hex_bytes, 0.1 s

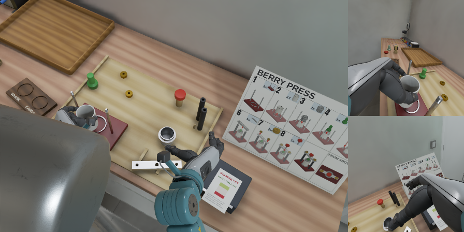R 80 700 343, -28 60 75, 95 3 32, 96, tips 15 -12 123, 21 106 124, 4 106 125. L -233 821 493, 36 64 67, 88 0 -48, 34, tips 15 -12 124, 14 -77 125, 6 -45 63. Camera 960, 4 86 51, 100 -5 0

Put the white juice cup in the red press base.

8008008008008008000008008008008008008008008008007F2800869800800800CD5800800800800800800800800800
